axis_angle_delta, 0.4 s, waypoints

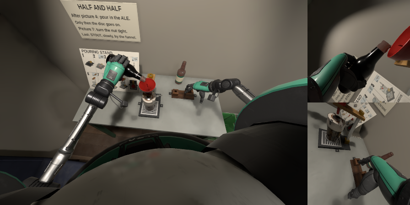R 351 -348 153, -1 1 -100, 87 50 -1, 96, tips 15 -11 123, 23 102 125, 7 104 125, -10 41 66, -22 39 59. L 504 30 330, 82 -28 -50, -29 55 -78, 48, tips 17 -16 124, 21 -79 126, 4 -80 125, -13 -81 121, -27 -89 109. Base. Head -14 60. Camera 68 -16 704, 47 -12 -87, -24 -97 0

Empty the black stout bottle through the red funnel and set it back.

right position: 0.0 0.0 0.0; thumb: 0.0 0.0 0.0; index: 0.0 0.2 -0.1; middle: 0.0 0.0 0.0; ring: 0.0 0.0 0.0; little: 0.0 0.0 0.0
left position: -0.1 0.0 0.2; rotation: 0.56 -0.83 0.00 0.8; gripper: 3.3; thumb: 0.1 -3.6 -1.1; index: 0.0 2.3 -0.5; middle: 0.0 1.3 -0.3; ring: 0.0 0.5 -0.1; little: 0.0 0.1 0.0
base: 0.0 0.0 0.0
head: 0.1 -0.2
